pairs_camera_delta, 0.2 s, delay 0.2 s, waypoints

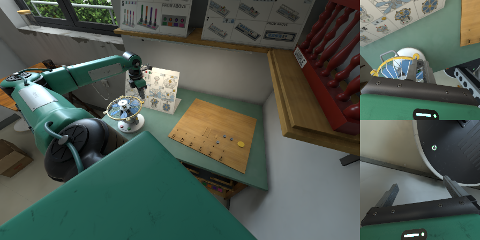R 118 979 522, -1 65 76, -8 -75 65, 110. L -227 -144 767, 1 66 75, 61 59 -53, 15. Base. Head 46 49. Camera 1474, 0 -66 -75

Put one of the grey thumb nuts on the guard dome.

R: position x=+1 y=+0 z=+0 rotation rx=+0.0 ry=-0.1 rz=+0.0 | L: position x=-9 y=+4 z=+13 rotation rx=+0.4 ry=+0.2 rz=+0.7 grip=-15 | base forward=+0 left=+0 turn_left=+0.0 | head pan=-0.1 tilt=+0.0
